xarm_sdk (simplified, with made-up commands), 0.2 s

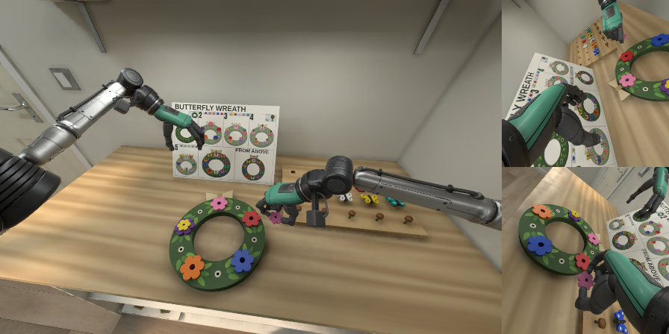R 424 -48 69, -1 0 -100, 40 92 0, 17, tips 17 24 107, 17 68 108, 7 45 63, -10 43 56, -22 42 51. L 620 251 178, 0 0 -100, -14 99 0, 78, tips 15 0 124, 21 -93 125, 4 -93 125, -12 -93 122, -27 -91 108. Base. Head 3 32. Camera 148 5 480, 77 4 -63, 5 -100 -1
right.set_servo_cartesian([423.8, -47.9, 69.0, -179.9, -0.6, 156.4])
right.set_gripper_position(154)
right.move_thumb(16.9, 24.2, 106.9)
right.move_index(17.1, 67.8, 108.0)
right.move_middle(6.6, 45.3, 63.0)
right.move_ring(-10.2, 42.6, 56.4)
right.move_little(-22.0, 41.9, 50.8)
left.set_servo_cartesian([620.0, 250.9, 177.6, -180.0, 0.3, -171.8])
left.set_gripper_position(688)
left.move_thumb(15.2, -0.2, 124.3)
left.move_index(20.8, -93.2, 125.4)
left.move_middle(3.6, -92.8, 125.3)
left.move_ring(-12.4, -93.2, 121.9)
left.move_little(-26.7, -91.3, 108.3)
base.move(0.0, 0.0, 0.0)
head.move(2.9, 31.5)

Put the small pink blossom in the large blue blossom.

right.set_servo_cartesian([384.3, -13.8, 68.6, -179.9, -0.6, 158.4])
right.set_gripper_position(18)
right.move_thumb(16.9, 28.2, 104.9)
right.move_index(18.1, 61.7, 105.0)
right.move_middle(6.6, 45.3, 62.9)
right.move_ring(-10.2, 43.6, 55.4)
right.move_little(-21.7, 41.9, 50.7)
left.set_servo_cartesian([619.9, 251.1, 177.5, -180.0, 0.3, -171.8])
left.set_gripper_position(690)
left.move_thumb(15.2, 0.2, 124.4)
left.move_index(20.7, -93.2, 125.0)
left.move_middle(3.7, -92.8, 125.2)
left.move_ring(-12.4, -93.4, 121.9)
left.move_little(-27.4, -94.7, 106.6)
base.move(-0.1, 0.1, 0.0)
